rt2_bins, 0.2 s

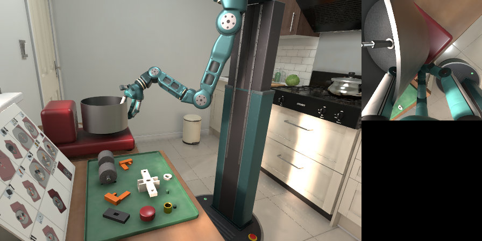R 428 -280 133, 31 -4 -95, -94 11 -32, 0, tips 0 -11 153, 5 3 151, -5 3 151. Base. Camera 824 664 445, -58 -75 -31, -80 60 4

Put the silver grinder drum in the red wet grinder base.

0 128 128 117 128 128 128 202 128 128 128 128 128 128 128 128 128 128 128 128
